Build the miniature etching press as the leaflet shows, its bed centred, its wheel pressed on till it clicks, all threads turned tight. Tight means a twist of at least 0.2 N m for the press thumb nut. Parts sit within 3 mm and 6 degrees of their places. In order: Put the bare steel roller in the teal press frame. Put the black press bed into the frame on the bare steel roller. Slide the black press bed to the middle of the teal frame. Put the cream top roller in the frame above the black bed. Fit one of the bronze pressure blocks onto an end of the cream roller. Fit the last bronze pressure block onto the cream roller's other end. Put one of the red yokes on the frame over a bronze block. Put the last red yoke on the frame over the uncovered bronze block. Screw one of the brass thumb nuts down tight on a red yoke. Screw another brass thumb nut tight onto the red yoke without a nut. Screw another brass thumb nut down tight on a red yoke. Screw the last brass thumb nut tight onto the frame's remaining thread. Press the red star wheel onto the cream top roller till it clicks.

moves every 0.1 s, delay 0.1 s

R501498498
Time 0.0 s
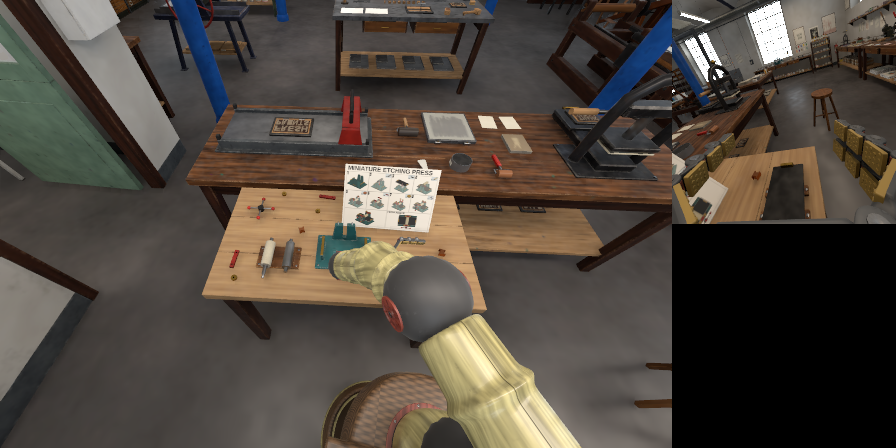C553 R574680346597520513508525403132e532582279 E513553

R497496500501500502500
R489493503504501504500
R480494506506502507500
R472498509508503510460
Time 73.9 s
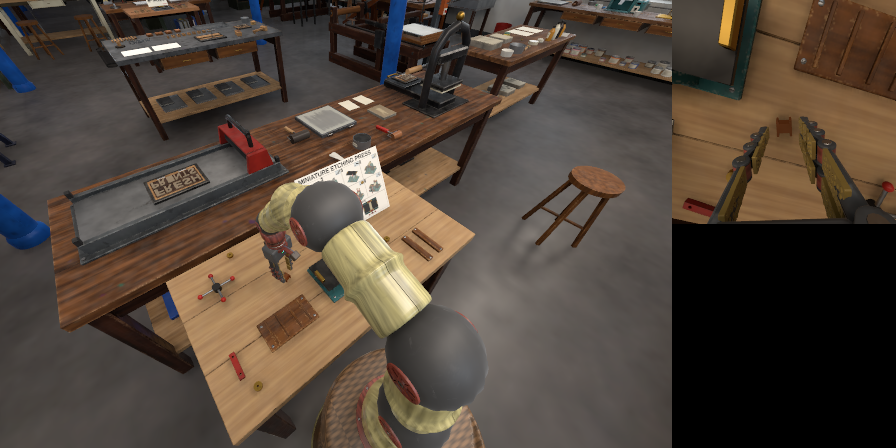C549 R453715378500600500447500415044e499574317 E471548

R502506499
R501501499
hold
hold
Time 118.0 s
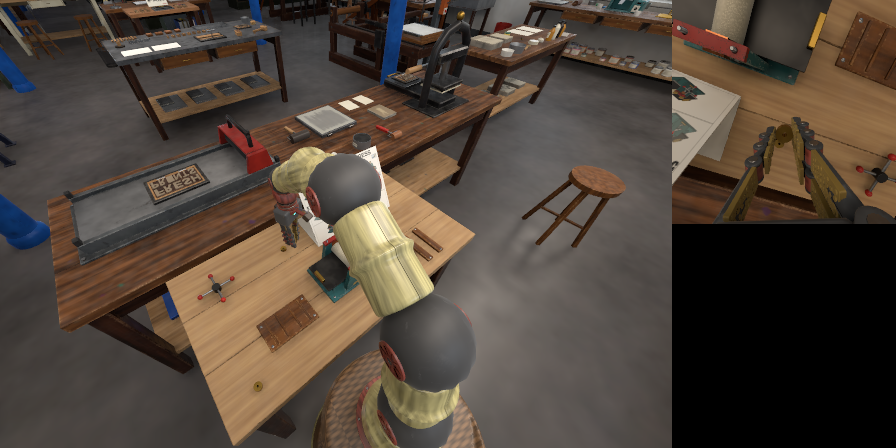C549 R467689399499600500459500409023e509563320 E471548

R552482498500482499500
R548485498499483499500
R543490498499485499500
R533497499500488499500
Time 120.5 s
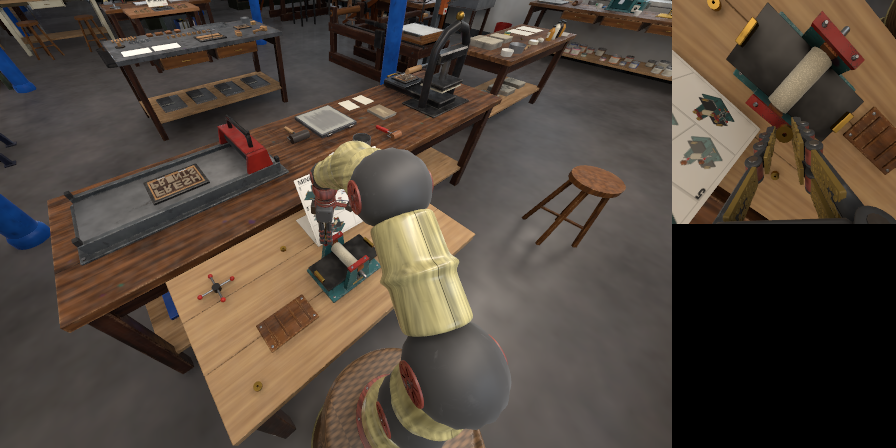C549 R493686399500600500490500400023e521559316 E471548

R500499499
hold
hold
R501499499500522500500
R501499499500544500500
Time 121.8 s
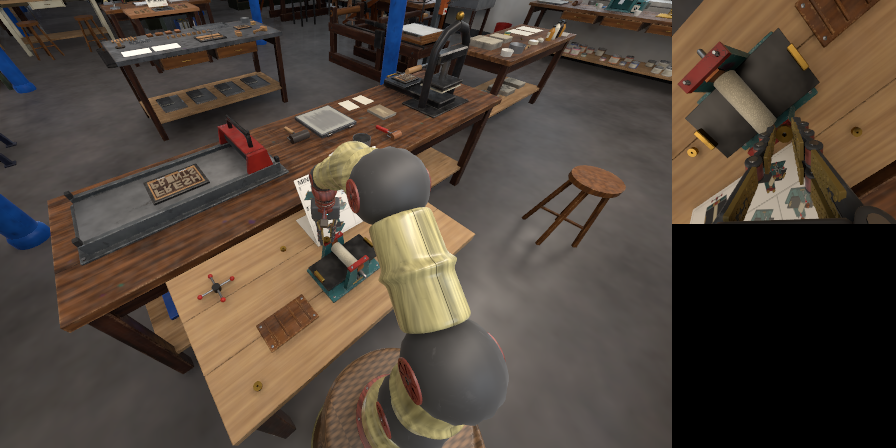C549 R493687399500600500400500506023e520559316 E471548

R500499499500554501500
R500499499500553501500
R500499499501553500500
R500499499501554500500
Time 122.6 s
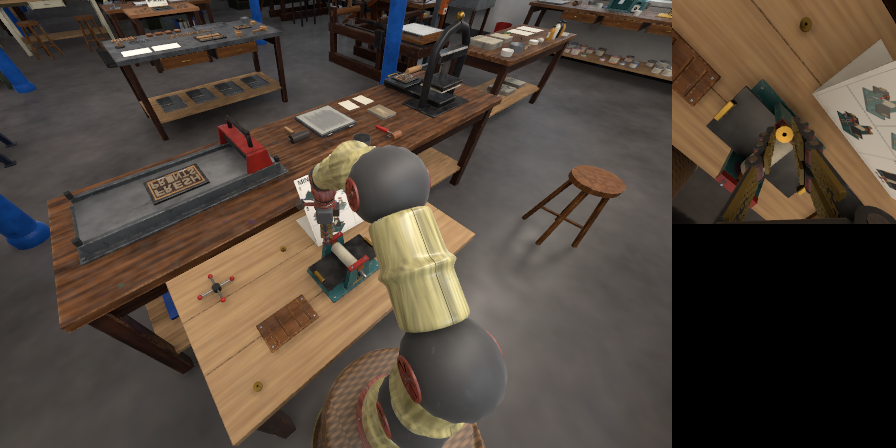C549 R493687398500600500520500598023e521558316 E471548

R500499499500554500500
R500499499500550500510
R501499499500531500500
hold
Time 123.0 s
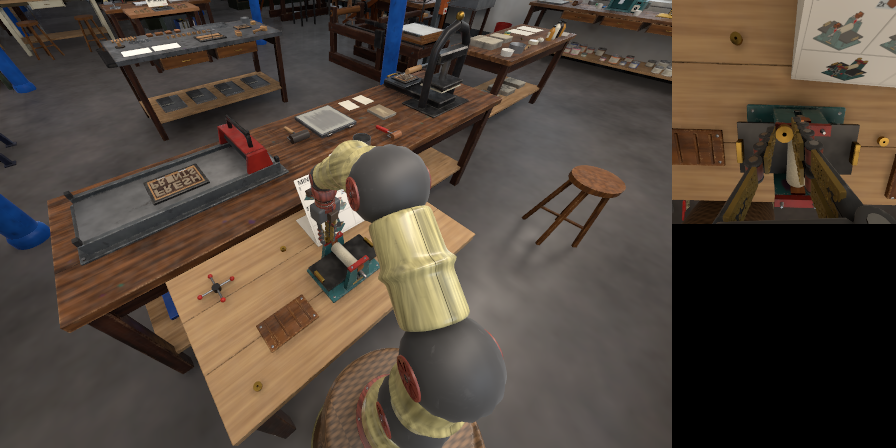C549 R493687398500600501581500558023e520558316 E471548

hold
R501499499500500500500
hold
hold
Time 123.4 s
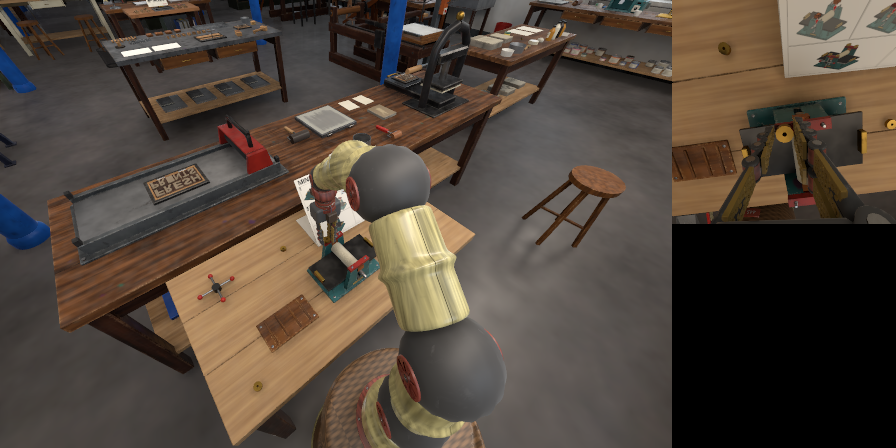C549 R493687398500600500583500555033e521558316 E471548

hold
R500498499500496500500
R500498499500477500500
R500498499500457500500
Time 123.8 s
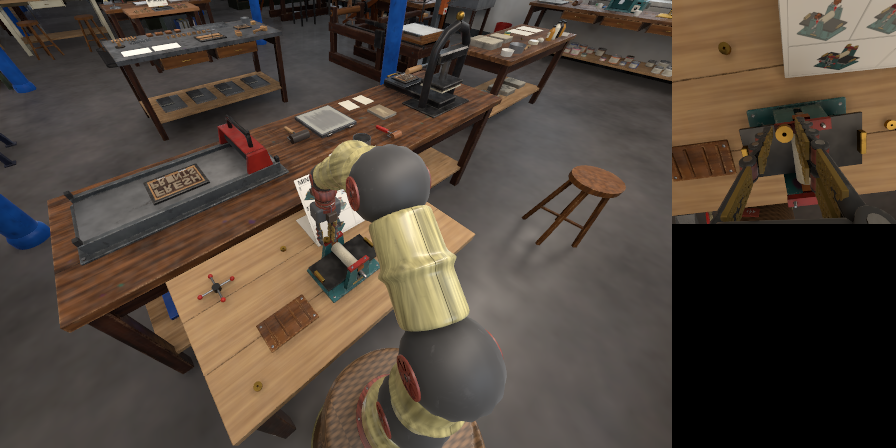C549 R493687398500600500582500557033e520558316 E471548

R501499499500448500500
R501499499500446500500
R501498499500445500500
R501498498500445500500
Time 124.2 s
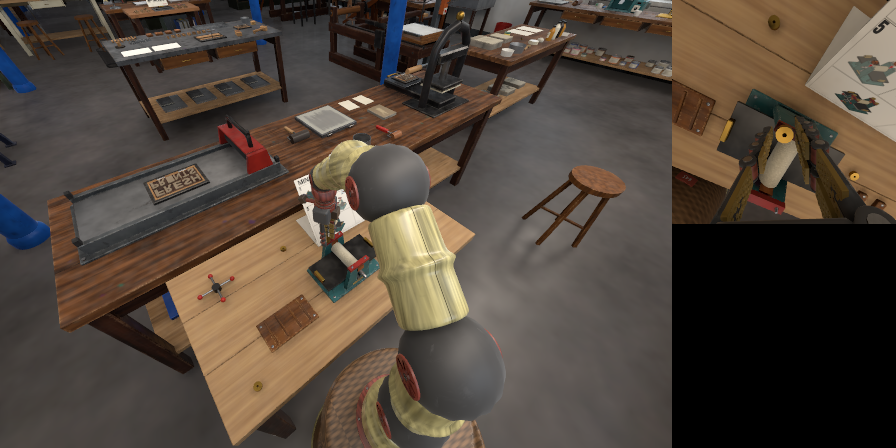C549 R493687398500600500514499599033e520558316 E471548

R501498498500446500500
R501498499500446500500
R502498500500445500500
R502499499500445500500
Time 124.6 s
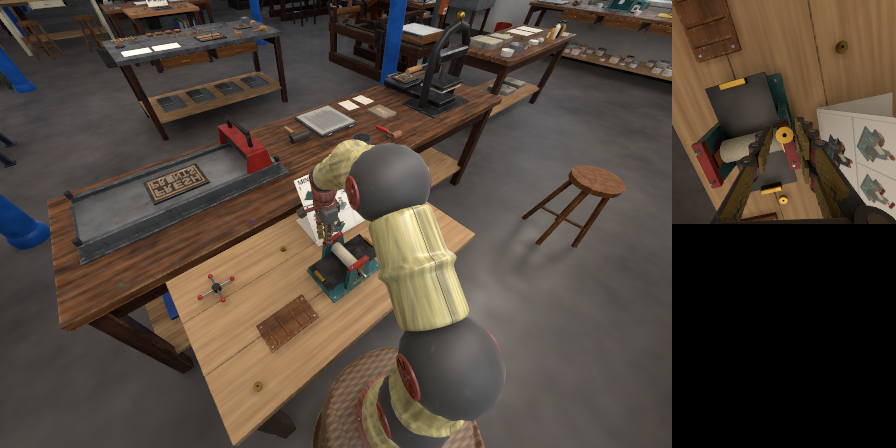C549 R493687398500600501437499578033e520557316 E471548

R501499499500446500500
R501498499500446500500
R501498499500445500500
R501499500500445500500
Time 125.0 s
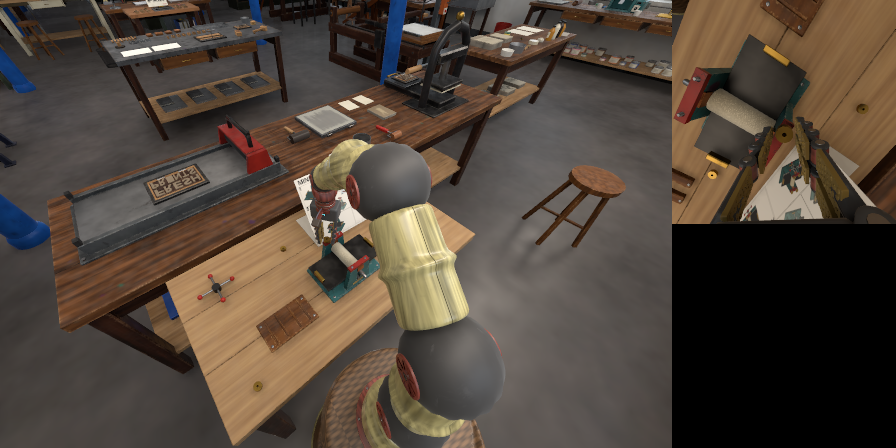C549 R493687398500600501400500506033e521557316 E471548

R501499500500446500500
R501498500500446499500
R501498499500445499500
R500499499500445500500
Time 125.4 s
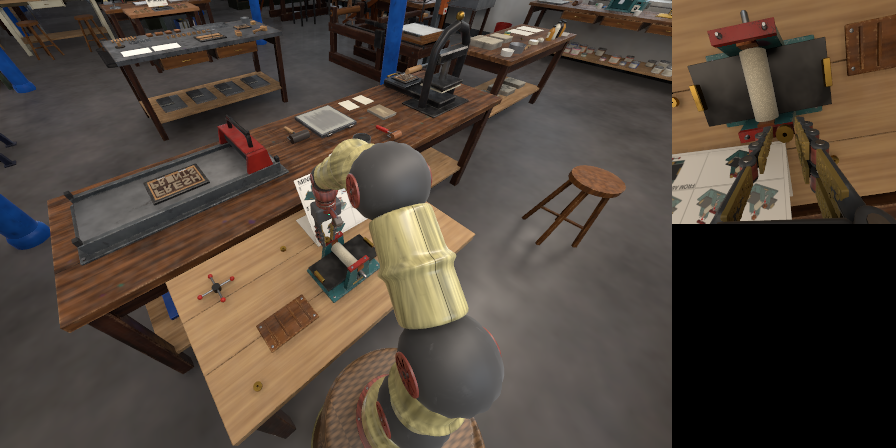C549 R493687399500600501428501431033e520557317 E471548

R500499499500446500500
R500498500500446500500
R500498500500446500500
R501499499500446500500
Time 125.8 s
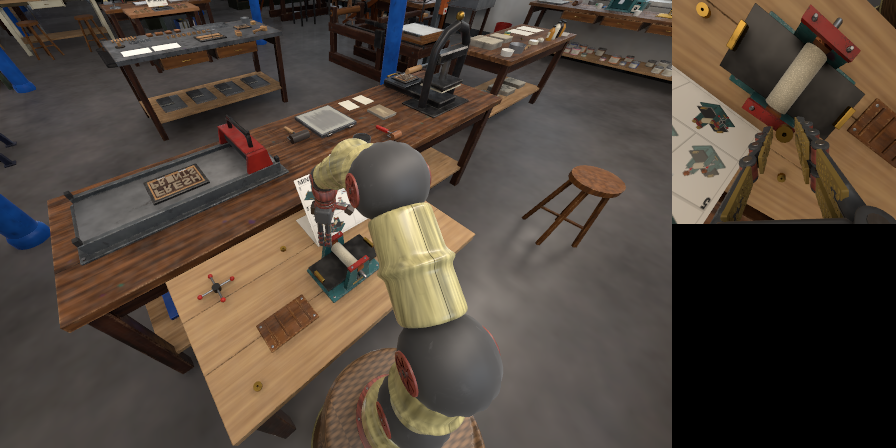C549 R493687399500600501501501400033e520557317 E471548

R501499498500445500500
R500498499500445500500
R500498499500446500500
R500499499500446500500
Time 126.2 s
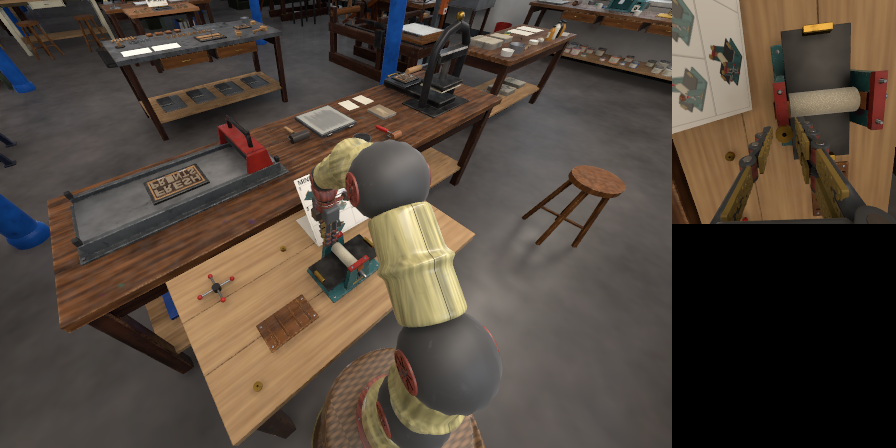C549 R493687399500600501574500433033e520557317 E471548

R500499499500445500500
R500499499500449500500
R501498499500468500500
R501498499
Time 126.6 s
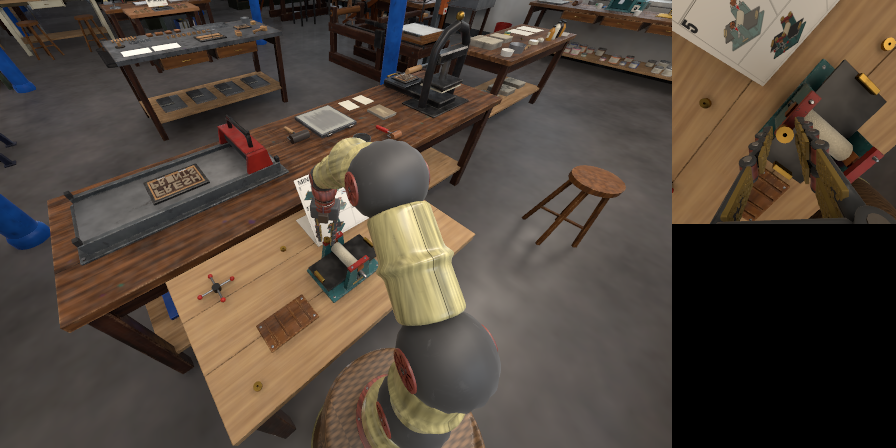C549 R493687399500600500600500502033e520557317 E471548

hold
R500498499500500500467
Re501513495
Re502513495
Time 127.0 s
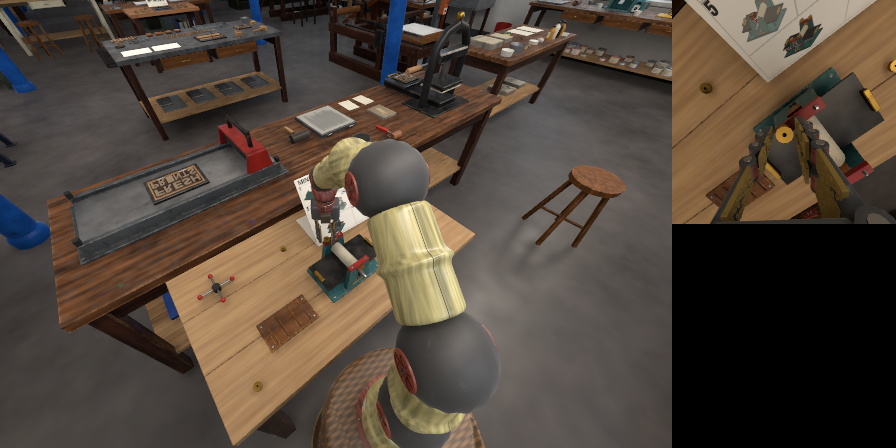C549 R493687399500600500600500507033e520558317 E471548

Re500509497
R501499499
Re500507499
hold
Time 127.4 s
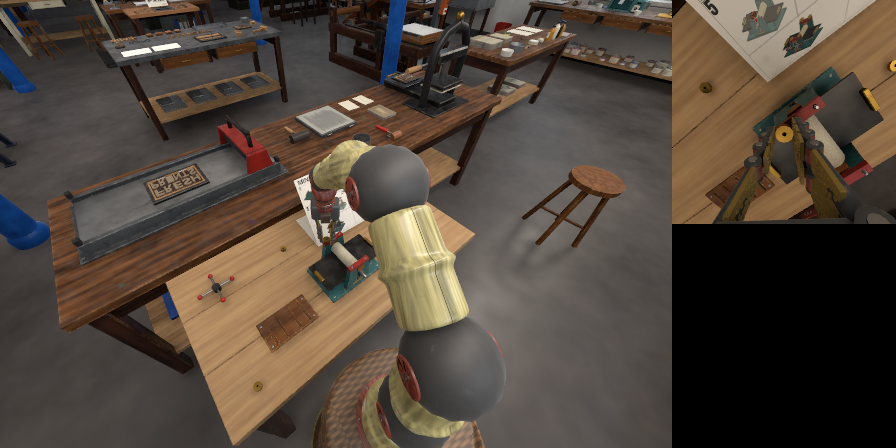C549 R493687399500600500600500507024e520559316 E471548

hold
hold
hold
R501499500501523500500
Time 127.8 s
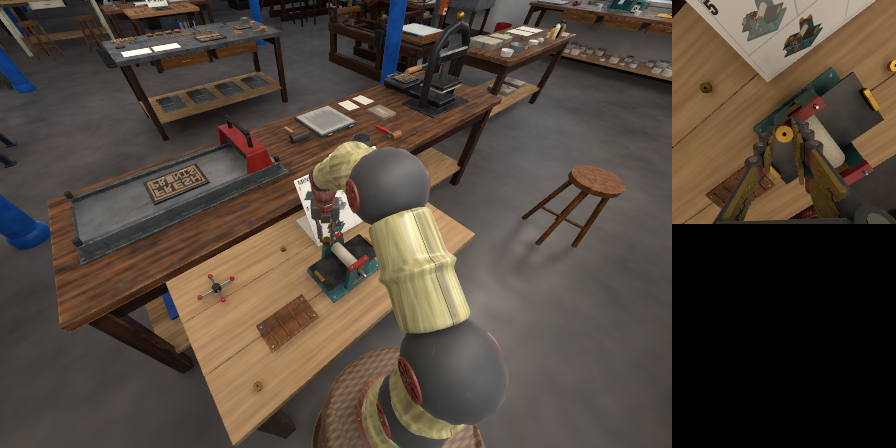C549 R493687399500600500600500506023e520559316 E471548

R501499500501546500500
R501499500500554500500
R501499500500555500500
R501499500501555500500
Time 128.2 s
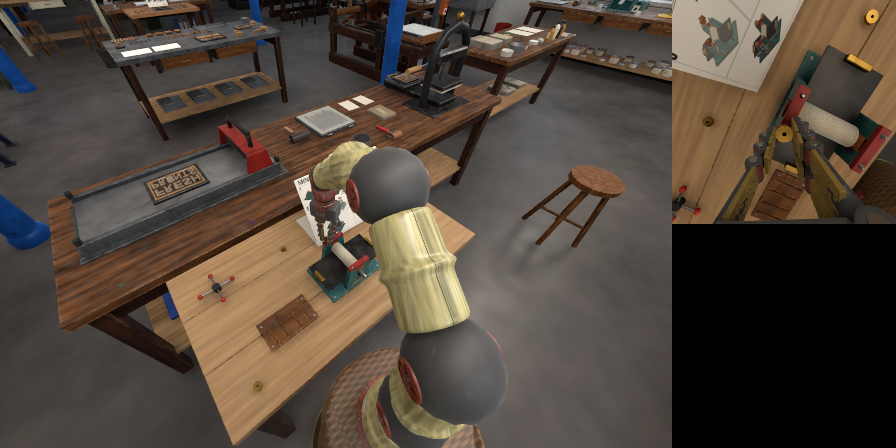C549 R493687399500600500584500445023e521559317 E471548

R501499500501555500500
R501499499500554500500
R502499499500554500500
R502499499501555500500
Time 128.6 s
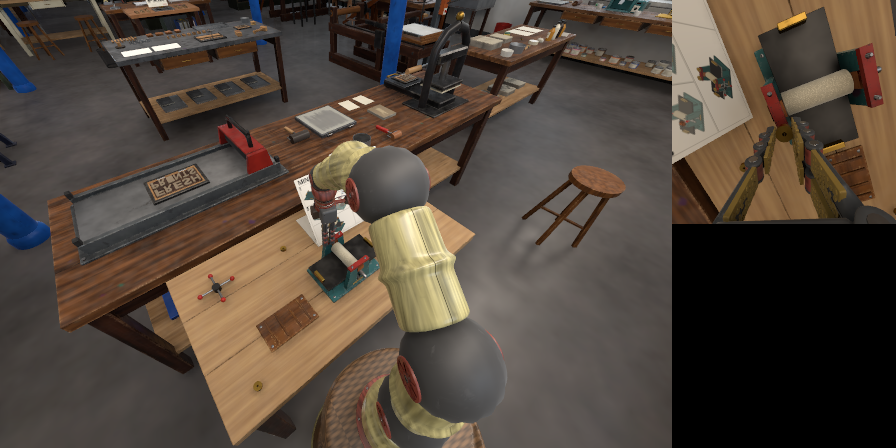C549 R493687399500600500517500401023e520559317 E471548

R502499499501555500500
R502499499500554500500
R501499498500554500500
R501499498501555500500
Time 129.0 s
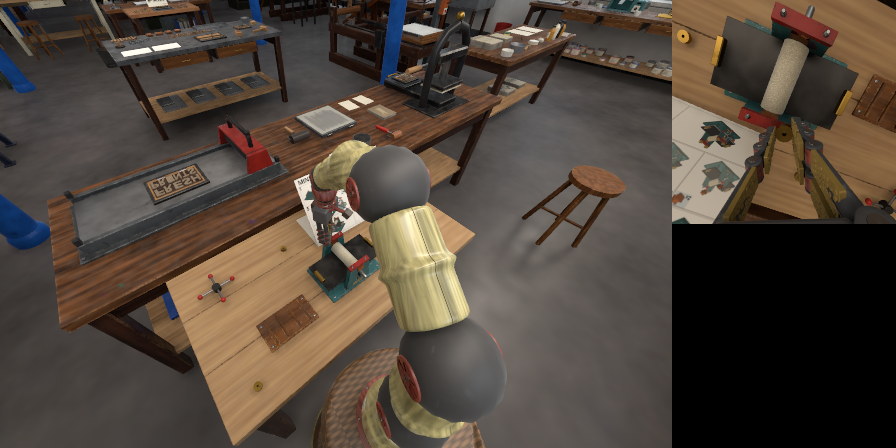C549 R493687399500600500439500420023e521558316 E471548

R501499498500555500500
R501499498500555500500
R501499498500554500500
R501499498500554500500
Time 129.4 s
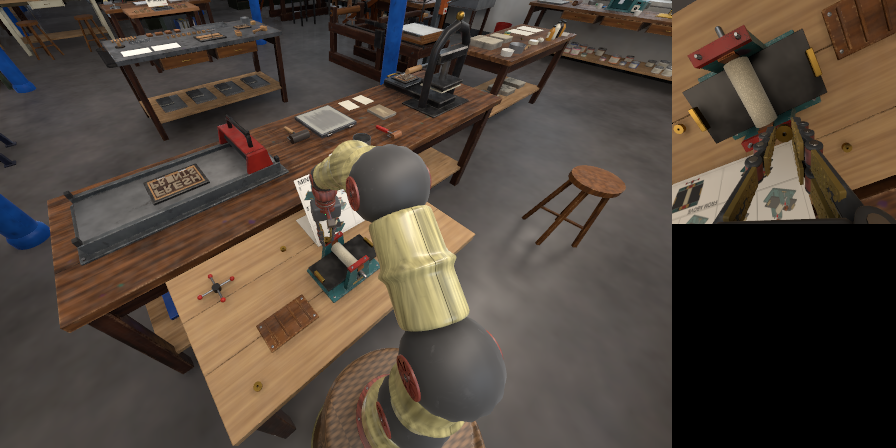C549 R493687398500600501400500491023e521558316 E471548

R500499498500555500500
R500499498500555500500
R500499498500554500500
R500499498501554500500
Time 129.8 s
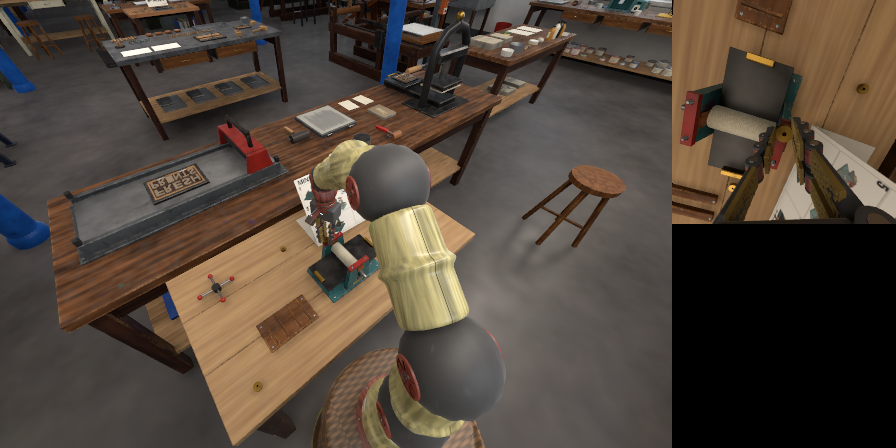C549 R493687398500600500425500567023e520558316 E471548

R500499498501555500500
R500499499500555500500
R500499499500555501500
R500499499501554500500
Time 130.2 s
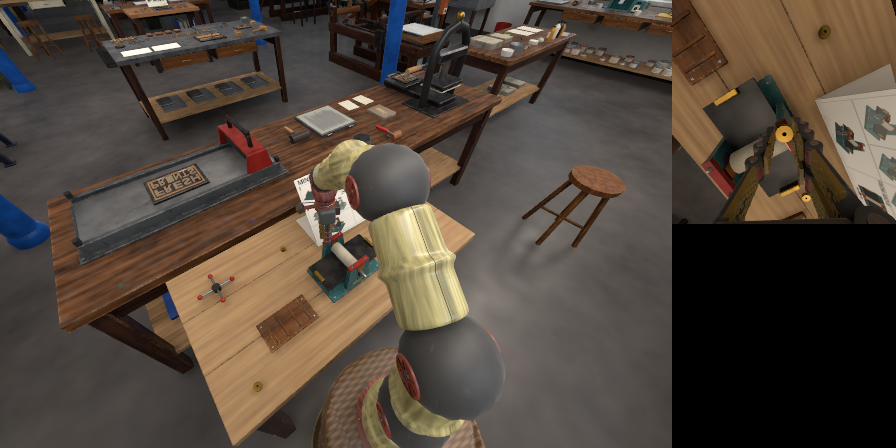C549 R493687398500600500498500600023e520558317 E471548

R500499499500554500500
R500499499500555500500
R500499500500551500510
R500499500500532500500
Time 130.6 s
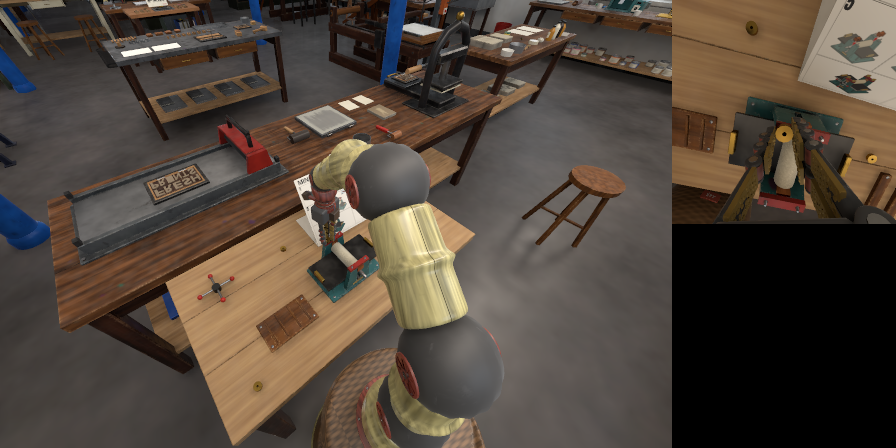C549 R493687398500600500572499570023e520558317 E471548

Re501511497
Re500510496
Re500507498
hold
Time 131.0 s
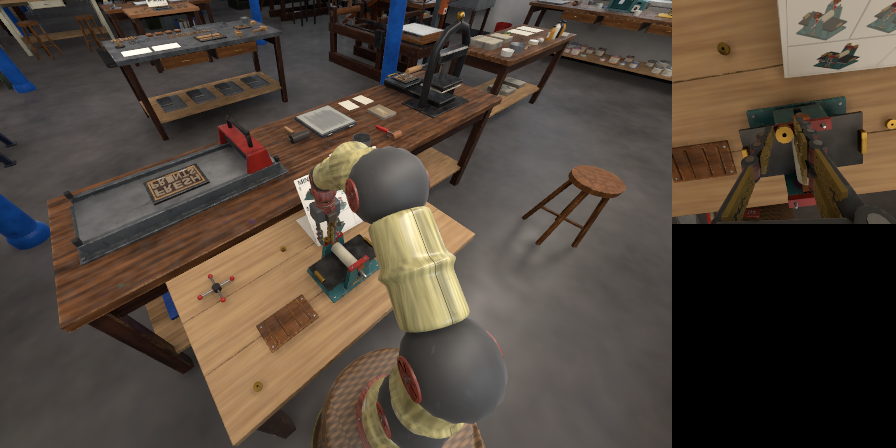C549 R493687399500600500583500555033e521559316 E471548

R501498499500496500500
R501498499500477500500
R501498498500457500500
R501499498500448500500
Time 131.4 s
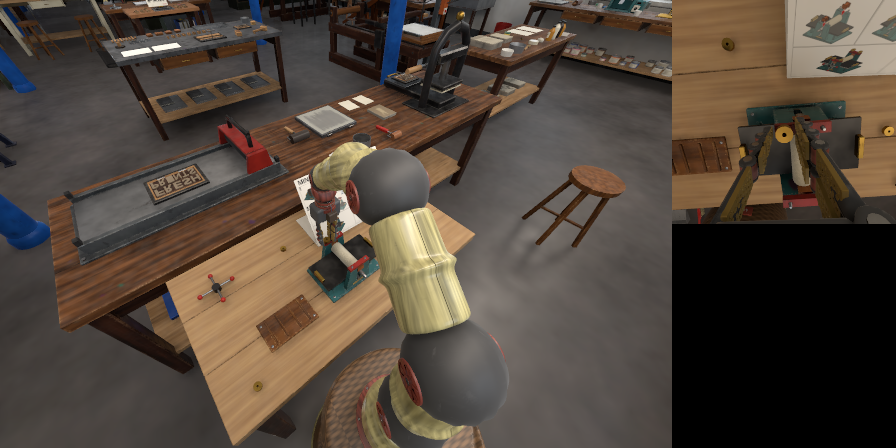C549 R493687399500600500568499573033e521559316 E471548

R501499499500446500500
R501498499500445500500
R501498499500445500500
R501498499500446500500
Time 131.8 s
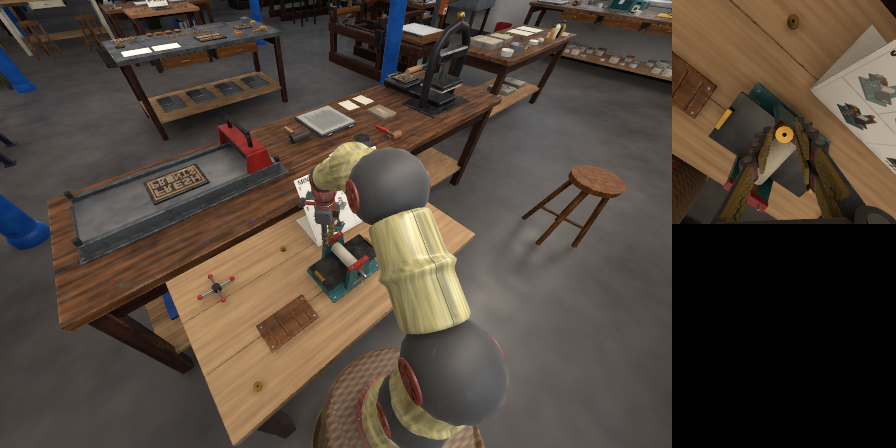C549 R493687398501600501493499600033e521559316 E471548

R501498499500446500500
R501498499500445500500
R501499499499445500500
R501499499499446500500
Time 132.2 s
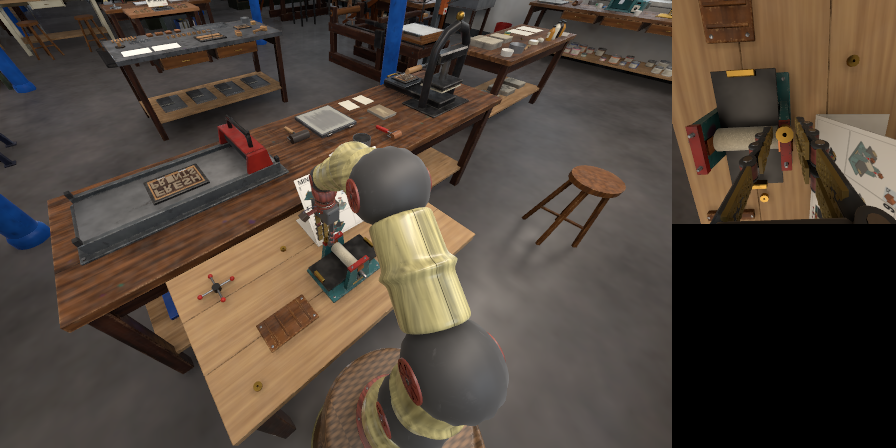C549 R493687398500600501422500563033e521558316 E471548

R501499500500446500500
R501498500500446500500
R501498499500445500500
R501499499500445500500
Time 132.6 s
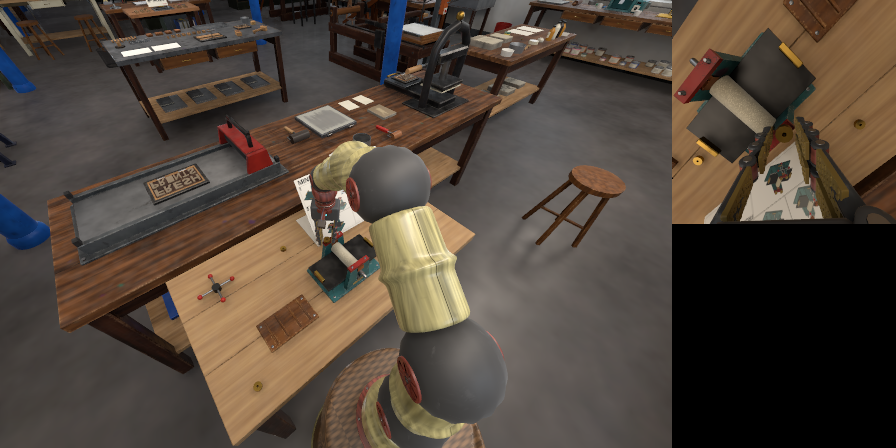C549 R493687398500600501401500486033e521558316 E471548

R501499499500446500500
R501499500500446500500
R501498500500445500500
R500498499500445500500
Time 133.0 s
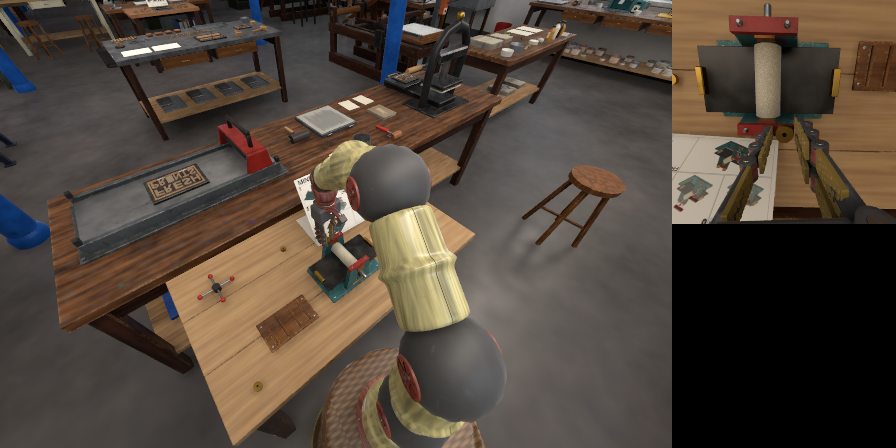C549 R493687399500600501443501418033e521558317 E471548

R500498499500446500500
R500499499500446500500
R500498500500446500500
R500498499500445500500
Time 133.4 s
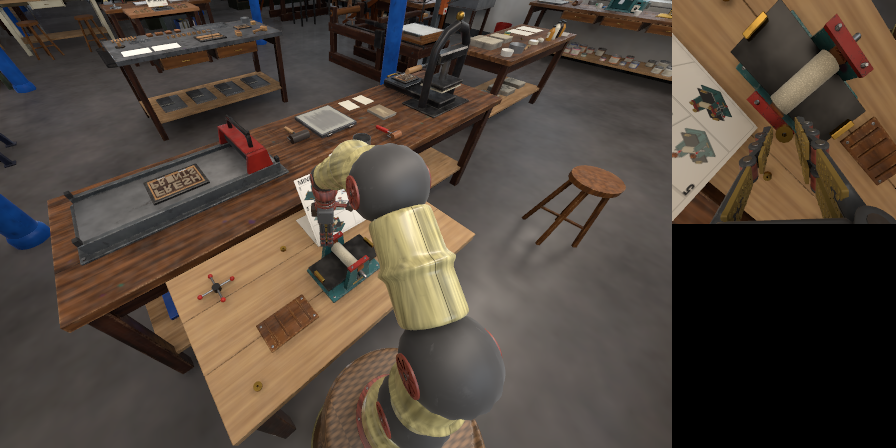C549 R493687399500600500521500402033e520558317 E471548

R500498499500445500500
R500499499500446500500
R500499499500446500500
R501499499500445500500
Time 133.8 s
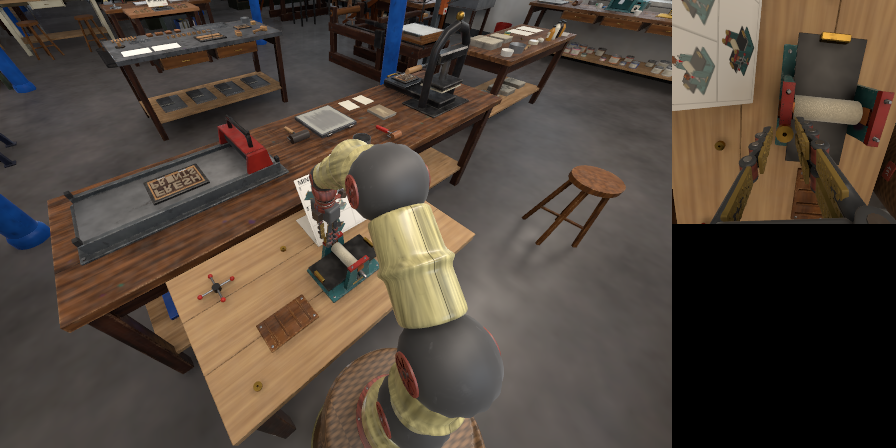C549 R493687399500600500581500441033e520558317 E471548

R501498499500449500500
R501498499500469500500
R500498499500489500500
Re501510497
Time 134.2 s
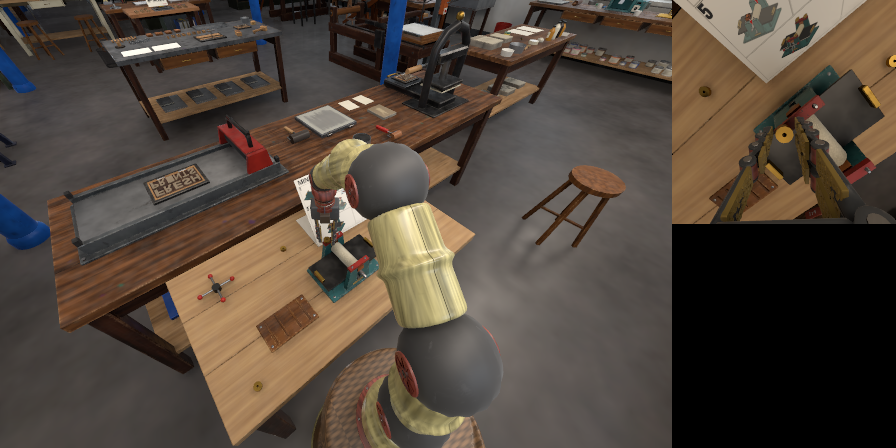C549 R493687399501600500600499506033e520558317 E471548

R501499499501500501467
hold
R501498499
Re498508502
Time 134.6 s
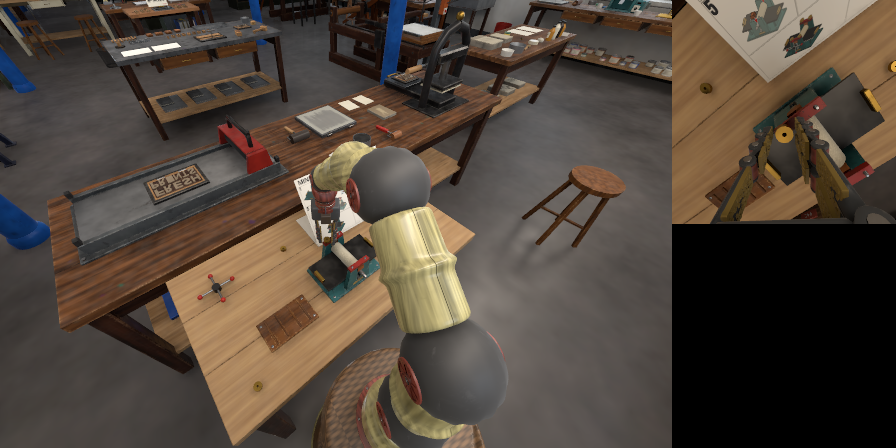C549 R493687399500600501600500506033e521559316 E471548

hold
hold
hold
hold
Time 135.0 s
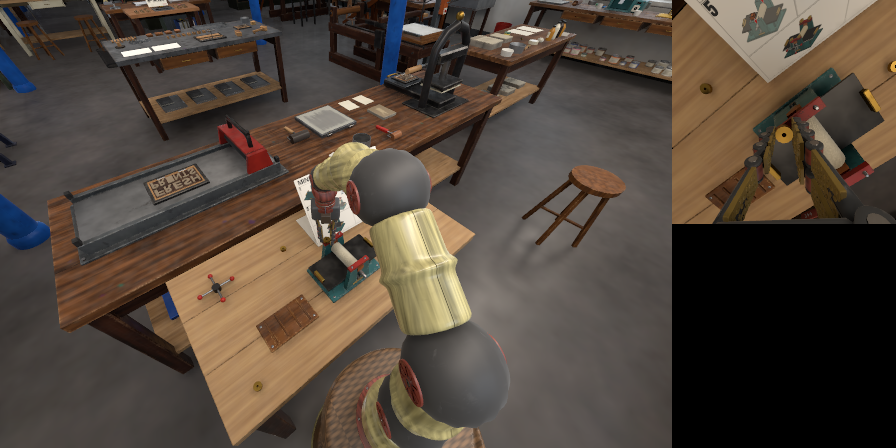C549 R493687399500600501600500506023e521559316 E471548

hold
hold
R500499499500523500500
R500499499500546500500
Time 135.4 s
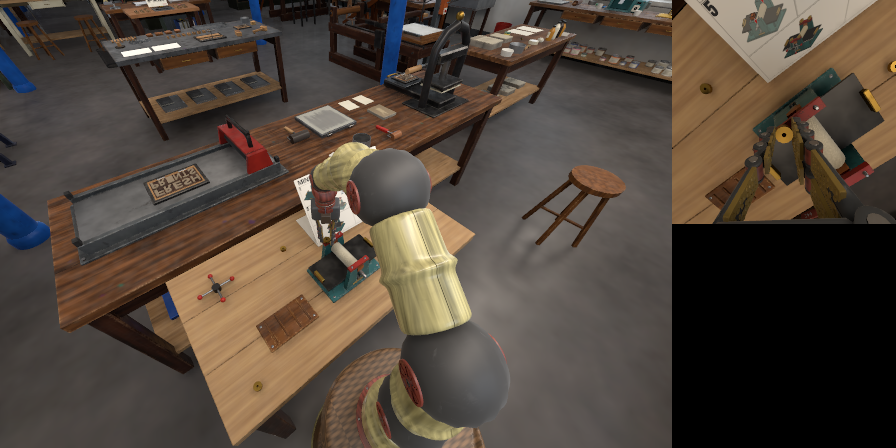C549 R493687399500600501600500502023e521559316 E471548

R500499499500554500500
R500499499500555500500
R500499499500555500500
R500499499500555500500
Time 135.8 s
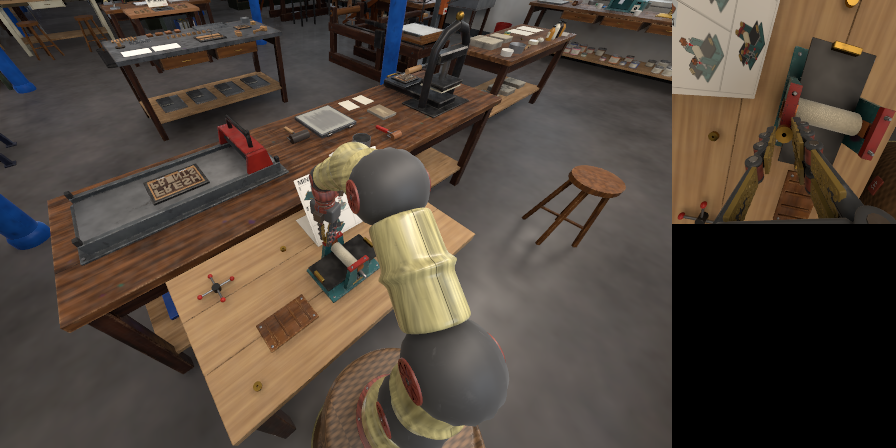C549 R493687399500600501578500437023e520559316 E471548

R500499499500555500500
R501499499500555500500
R501499499500555500500
R500499499500555500500
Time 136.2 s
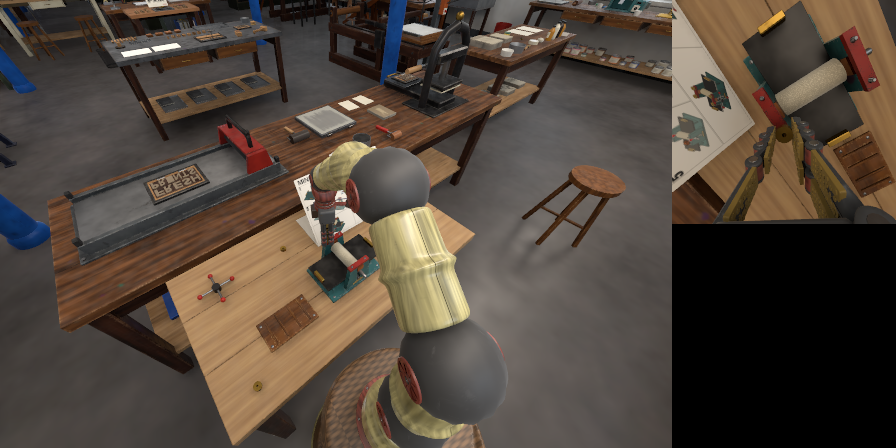C549 R493687399500600501497501400023e520559316 E471548

R500499499500555500500
R500499499501555500500
R501499499501555500500
R501499499501554500500
